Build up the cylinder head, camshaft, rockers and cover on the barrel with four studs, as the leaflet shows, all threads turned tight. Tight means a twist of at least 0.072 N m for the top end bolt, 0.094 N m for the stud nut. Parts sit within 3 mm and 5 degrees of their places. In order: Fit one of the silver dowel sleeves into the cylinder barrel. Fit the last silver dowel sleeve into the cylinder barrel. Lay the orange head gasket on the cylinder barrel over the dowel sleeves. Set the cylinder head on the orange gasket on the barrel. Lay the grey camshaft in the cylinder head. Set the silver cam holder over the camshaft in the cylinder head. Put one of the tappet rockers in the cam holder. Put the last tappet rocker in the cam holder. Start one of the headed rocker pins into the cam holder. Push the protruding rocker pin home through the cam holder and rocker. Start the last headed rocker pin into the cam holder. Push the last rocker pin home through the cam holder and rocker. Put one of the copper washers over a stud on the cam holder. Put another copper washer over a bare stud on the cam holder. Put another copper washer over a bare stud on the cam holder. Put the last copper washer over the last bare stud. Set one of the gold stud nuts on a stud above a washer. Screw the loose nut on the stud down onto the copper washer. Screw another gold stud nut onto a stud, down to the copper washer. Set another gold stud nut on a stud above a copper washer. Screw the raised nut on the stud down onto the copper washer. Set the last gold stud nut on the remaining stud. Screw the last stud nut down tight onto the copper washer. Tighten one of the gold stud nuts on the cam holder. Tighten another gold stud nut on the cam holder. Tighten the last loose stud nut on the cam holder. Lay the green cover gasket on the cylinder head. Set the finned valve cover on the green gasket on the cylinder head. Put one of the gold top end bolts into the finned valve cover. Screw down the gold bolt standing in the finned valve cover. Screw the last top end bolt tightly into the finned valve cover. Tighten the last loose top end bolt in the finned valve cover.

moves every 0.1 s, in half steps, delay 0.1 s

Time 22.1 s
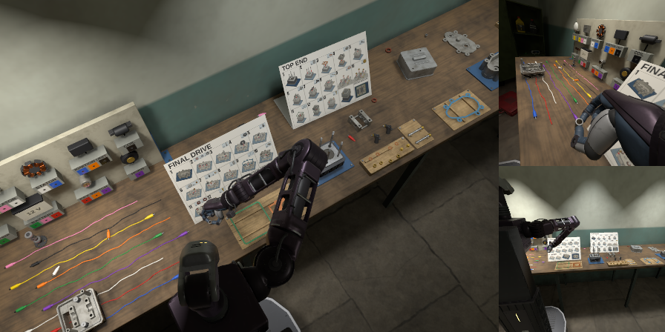C562 R455807360480587454408500539003t514527590i515547592m505538553r491536547l482535543e532723375

B485486500
B494494500
B499492500
B501482501
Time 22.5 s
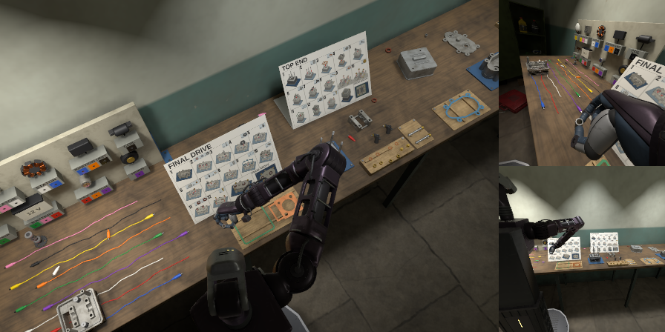C562 R464806357480587454408500539003t514527590i515547592m505538553r491536547l482535543e541723372

B500474501
B499474500
B499483500
B501492500
